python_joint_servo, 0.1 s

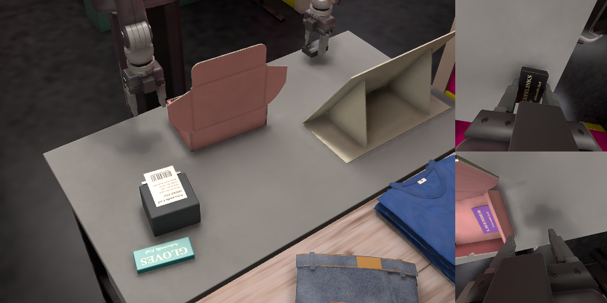R joints 0 27 46 91 2 16 -2, 406 -183 124, 0 1 -100, 2 -100 -1, 70. L joints 48 43 40 89 -2 8 -125, 288 439 51, -1 -1 -100, -98 -19 1, 49. Torso joints 798. Base. Camera 1474 -463 1029, -64 31 -71, 45 90 -1
right.servo_j([-0.008, 0.468, 0.798, 1.587, 0.031, 0.287, -0.043])
right.gripper.move(0.070)
left.servo_j([0.830, 0.757, 0.706, 1.550, -0.029, 0.141, -2.184])
left.gripper.move(0.049)
torso.move(0.798)
base.move(0.000, 0.000, 0.000)

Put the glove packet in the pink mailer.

right.servo_j([0.151, 0.452, 0.807, 1.611, -0.001, 0.270, -0.169])
left.servo_j([0.830, 0.755, 0.707, 1.551, -0.031, 0.140, -2.182])
left.gripper.move(0.047)
base.move(0.000, 0.000, -0.001)
